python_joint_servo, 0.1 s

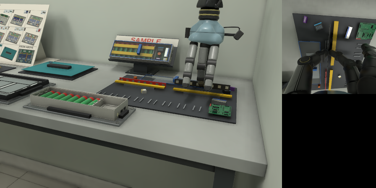R joints -21 65 -34 54 28 71 127, 934 84 57, -6 -6 -100, -69 -72 8, 0, tips 0 -13 176, 30 106 170, 0 9 178, -30 105 170. Torso joints 449. Base. Camera 467 -522 269, 37 86 -34, 92 -39 2
arm.servo_j([-0.358, 1.134, -0.586, 0.942, 0.493, 1.246, 2.218])
arm.gripper.move(0.000)
arm.move_thumb(0.000, -0.013, 0.176)
arm.move_index(0.030, 0.106, 0.170)
arm.move_middle(0.000, 0.009, 0.178)
arm.move_ring(-0.030, 0.105, 0.170)
torso.move(0.449)
base.move(0.000, 0.000, 0.000)

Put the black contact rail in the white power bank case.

arm.servo_j([-0.434, 1.028, -0.603, 1.158, 0.468, 1.175, 2.194])
arm.move_thumb(0.000, -0.009, 0.174)
arm.move_middle(0.000, 0.003, 0.176)
arm.move_ring(-0.030, 0.106, 0.170)
